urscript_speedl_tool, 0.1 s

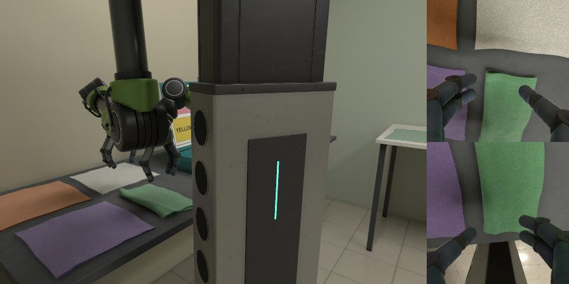R -154 283 794, 1 100 1, 63 -1 77, 56, tips 0 -37 145, 12 36 147, -12 36 146. L -306 284 919, -1 100 -1, 63 2 78, 56, tips 0 37 145, 12 -36 146, -12 -36 146. Base. Camera 399, 0 23 97, 100 0 0

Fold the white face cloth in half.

speedl(in_tool([0.175, 0.043, -0.030, 0.00, 0.00, 0.00]), a=5) # right
rq_move(141) # right
set_thumb([0.000, 0.000, 0.000]) # right
set_index([0.000, 0.000, 0.000]) # right
set_middle([0.000, 0.000, 0.000]) # right
speedl(in_tool([0.176, 0.033, -0.025, -0.01, -0.02, 0.01]), a=5) # left
rq_move(141) # left
set_thumb([0.000, 0.000, 0.000]) # left
set_index([0.000, 0.000, 0.000]) # left
set_middle([0.000, 0.000, 0.000]) # left
set_base([0.000, 0.000, 0.00])
